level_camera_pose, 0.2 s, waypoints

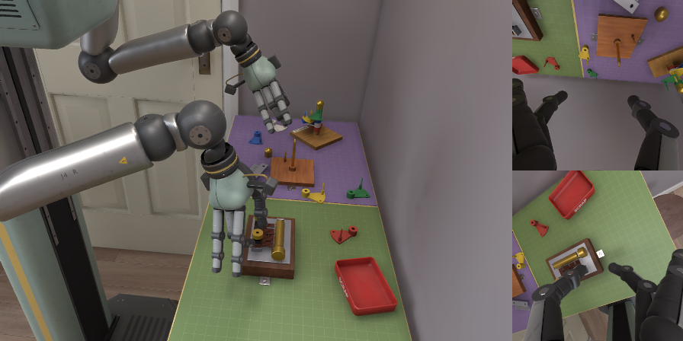R 13 514 563, 38 93 -1, -43 17 -88, 33, tips 0 -27 145, 23 103 129, 0 24 147, -23 100 132. L 82 442 927, 57 82 -7, 10 1 100, 92, tips 0 56 145, 23 -102 129, 0 -54 147, -23 -102 129. Base. Camera 666, 2 56 83, 100 -3 0
R503629391538593499457517412033t500500500i500500500m500500500r500500500 L521611482557582493510501600092t500500500i500500500m500500500r500500500 B500500500

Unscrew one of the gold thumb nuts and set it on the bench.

R505637405510599500408509463033r500502497 L521611482557582493510501600093m500499500
